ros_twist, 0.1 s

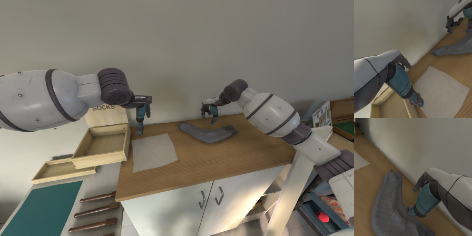R 701 -339 94, 1 0 -100, 96 29 1, 37, tips 21 18 153, 21 97 155, 9 54 93. L 617 30 182, 2 -1 -100, -96 29 -3, 76, tips 21 7 153, 21 -124 155, 9 -54 93. Camera 118 -19 538, 80 -17 -57, -21 -98 0

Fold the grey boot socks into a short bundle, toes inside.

right_twist: {linear: {x: 0.018, y: 0.101, z: -0.003}, angular: {x: -0.03, y: 0.00, z: 0.67}}
right_gripper: {position: 0.037}
right_thumb: {thumb_x: 0.000, thumb_y: 0.000, thumb_z: 0.000}
right_index: {index_x: 0.000, index_y: 0.000, index_z: 0.000}
right_middle: {middle_x: 0.000, middle_y: 0.000, middle_z: 0.000}
left_twist: {linear: {x: -0.038, y: 0.066, z: 0.020}, angular: {x: 0.00, y: 0.00, z: 0.00}}
left_gripper: {position: 0.075}
left_thumb: {thumb_x: 0.000, thumb_y: 0.000, thumb_z: 0.000}
left_index: {index_x: 0.000, index_y: 0.000, index_z: 0.000}
left_middle: {middle_x: 0.000, middle_y: 0.000, middle_z: 0.000}
